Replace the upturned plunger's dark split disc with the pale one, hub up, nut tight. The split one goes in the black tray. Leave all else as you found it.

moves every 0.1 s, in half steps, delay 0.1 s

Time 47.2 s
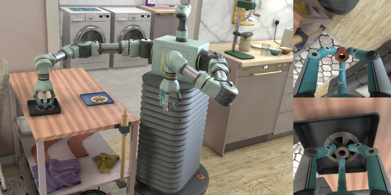C522 R373687666500600500598500479040t500472646i524514646m476513646e417619721 L536658616500600500598500519030t500523646i520488646m481489645e595625589

Rt500493501i505503501m497502501
Ri504502501
R504494502i504502501m498502500
R504482502i503502501m498502500
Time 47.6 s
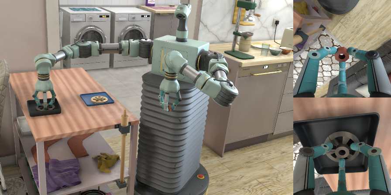C522 R373687666500600500598500479050t500465647i529516646m473515646e417619721 L536658616500600500598500519030t500523646i520488646m481489645e595625589

R506462503
R510430505500498500500t500504499i495497499m505497499
R525408513500496500500t500501500i499499500m500499500
R554406529500494500500t500505499i493496498m505497499
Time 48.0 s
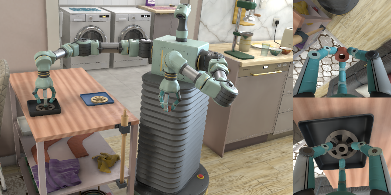C522 R374681666500600500598500480050t500466646i529517647m473516646e417616722 L536658616500600500598500519030t500523646i520488646m481489645e595625589

R583420549500494500500t500501500i500501500m498501500
R610446565500492500500i501501500
R625468573500492500500m497502501
R634484576501490499500
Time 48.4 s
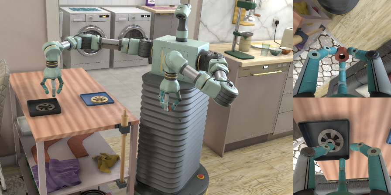C522 R386670673500600500599500483048t500468646i528516646m472516646e416610735 L536658616500600500598500519030t500523646i520488646m481489645e595625589

R637490576501490499500 Li475515485m527515482
R637492576501490499500
R637492576500492500500
R635494577499492499500
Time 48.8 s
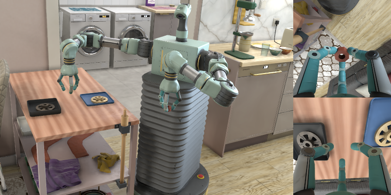C522 R406668685499600500599501488050t500467646i529517646m471517647e417611753 L536658616500600500598500519030t500523646i520489646m481489645e595625589

R636494579500492497500
R636496579500492497500
R632502574501492499500
R617520566501492499500
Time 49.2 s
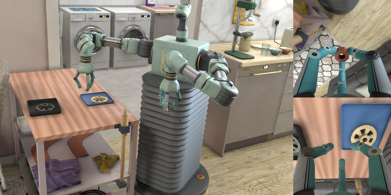C522 R426668697499600499600501492050t500467646i529517646m471517647e420613766 L536658616500600500598500519030t500523646i520489646m481489645e595625589

R597538553501492499500
R565546536
R536542519
hold
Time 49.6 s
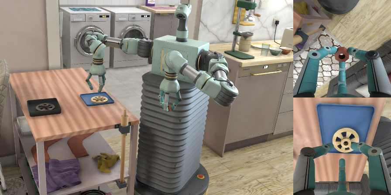C522 R440673705499600500600501496050t500467646i529517646m471517647e423615772 L536658616500600500598500519030t500523646i520489646m481489645e595625589

R506512503500498500500
hold
hold
hold
hold
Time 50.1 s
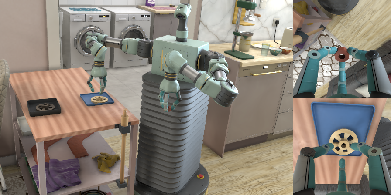C522 R441676705500600500600500497050t500467646i529517646m471517647e423616773 L536658616500600500598500519030t500523646i520489646m481489645e595625589

hold
hold
R500498500
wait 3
R507508502
R511518503
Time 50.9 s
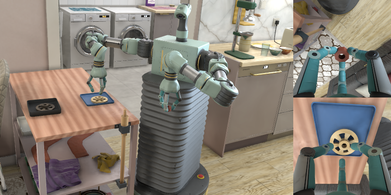C522 R441676705500600500600500497050t500467646i529517646m471517647e423616773 L536658616500600500598500519030t500523646i520489646m481489645e595625589

R513536505
R513548505
R508548503
R506540503
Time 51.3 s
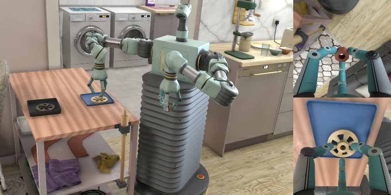C522 R442681705500600500600500497050t500467646i529517646m471517647e423616773 L536658616500600500598500519030t500523646i520489646m481489645e595625589

R504526502 Lt500480491i474514485m526516482
hold
hold
hold
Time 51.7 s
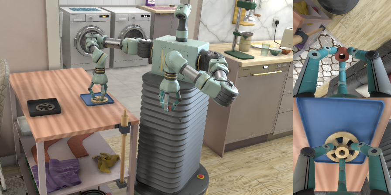C522 R442686706500600500600500497050t500467646i529517646m471517647e423617772 L536658616500600500598500519030t500524646i520489646m481490645e595625589

hold
Rt500503500i497498500m504498500 Li475513486m525515483
Rt500511500i490494500m511494500
Rt500511500
Rt500502500i497498499m504498499
Rt500506498i491495496m509495496
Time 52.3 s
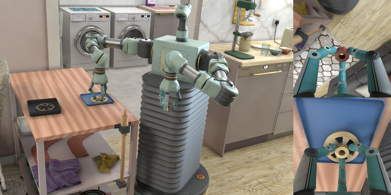C522 R442686706500600500600500497034t500475646i522513647m478513647e423617772 L536658616500600500598500519030t500524646i520488646m481490645e595625589

Rt500512494i484490491m517490491
Rt500516493i480488490m520488489
R503490500i481489490
R503482500
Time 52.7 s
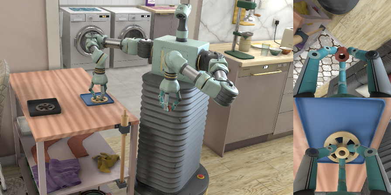C522 R442686706500600500600500497030t500477646i520511645m481511646e423618772 L536658616500600500598500519030t500524646i520488646m481490645e595625589

R503468500
R501458501
R501458501499498499500
R501464501
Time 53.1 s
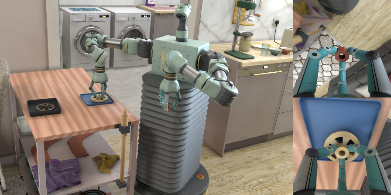C522 R442683706500600500600500497030t500477646i520511645m481511646e423617773 L536658616500600500598500519030t500524646i520488646m481490645e595625589

R503476500
R503486500500500500500 Lt500480491i476514486m525514483
hold
hold
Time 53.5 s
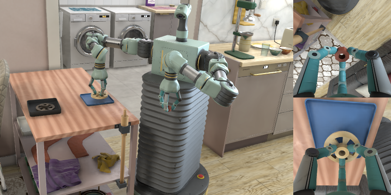C522 R442679706500600500600500498030t500477646i520511645m481511646e423616774 L536658616500600500598500519030t500524646i520489646m481490645e595625589

hold
R506490495
R509480486
R518464470
